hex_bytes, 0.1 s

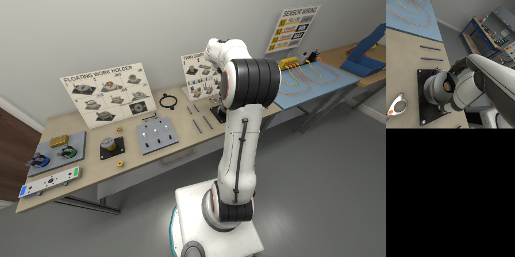R 234 502 636, 0 100 0, 97 0 -24, 101, tips 22 4 177, 34 126 178, 9 126 178, -14 60 80, -31 59 72. Base. Camera 1478, 0 78 62, 100 0 0

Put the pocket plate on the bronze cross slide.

82081787381A7FE8755DC800800800800800800800800800800800800800800800800800800
